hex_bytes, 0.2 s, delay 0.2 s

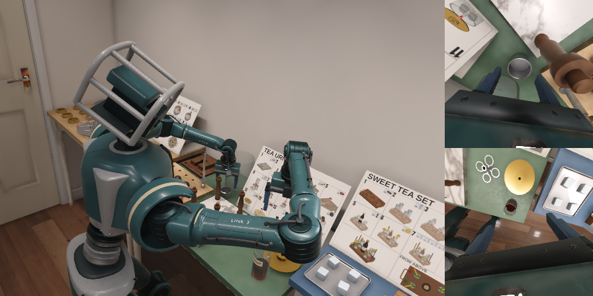R 242 622 819, 0 100 1, 96 0 -29, 110. L 82 839 1279, 3 99 14, -98 0 20, 71. Base. Camera 907, 3 45 89, 100 -7 0

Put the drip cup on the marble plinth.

8008008008008008000008208018B280080080059B800800800
